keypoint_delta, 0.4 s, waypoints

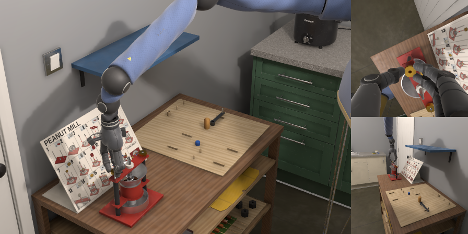R -223 1108 1534, 1 100 1, -46 0 89, 18, tips 0 -22 176, 15 18 177, -15 19 178. Base. Camera 2129, -1 51 86, 100 1 0

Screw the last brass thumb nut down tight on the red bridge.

R501503500493501513507501487t500510496i500494498m500488496 B500500500
